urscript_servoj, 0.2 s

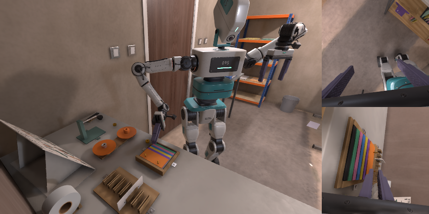R joints 17 89 -84 121 -47 -73 -124, 391 -509 72, 88 -40 -26, 19 -21 96, 13. L joints -22 130 56 123 135 -89 60, 304 216 350, 0 0 -100, 0 -100 0, 128. Torso joints 382. Base. Camera 1025 -593 623, -87 17 -47, 19 98 0
servoj([0.2928, 1.5538, -1.4581, 2.1198, -0.8273, -1.2811, -2.1651]) # right
rq_move(229) # right
servoj([-0.3893, 2.2655, 0.9757, 2.1506, 2.3478, -1.5602, 1.0455]) # left
rq_move(0) # left
set_torso([0.382])
set_base([0.000, 0.000, 0.0000])

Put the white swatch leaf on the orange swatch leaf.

servoj([0.3464, 1.5717, -1.4007, 2.1706, -0.6545, -1.2573, -2.1685]) # right
rq_move(215) # right
set_base([0.000, 0.000, -0.0002])
